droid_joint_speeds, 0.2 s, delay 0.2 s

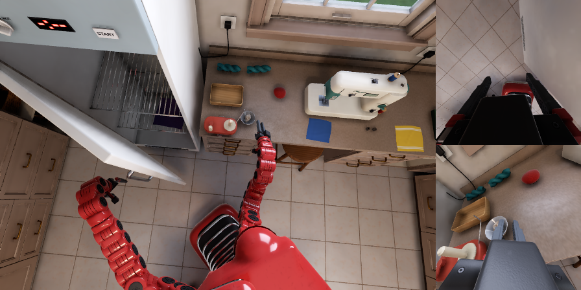R joints 58 7 -1 32 15 -30 24, 493 -626 848, 66 -55 -52, -75 -44 -48, 19. L joints 36 33 -22 3 7 -36 22, 696 189 869, 0 0 -100, 19 -98 0, 80. Torso joints 540. Camera 351 -179 2010, 17 -15 -97, -64 -77 1

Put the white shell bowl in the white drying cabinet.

[-0.05, 0.00, 0.02, -0.05, -0.02, 0.07, -0.01, 0.77, 0.00, 0.00, 0.00, 0.00, 0.00, 0.00, 0.00, 0.00, 0.000]
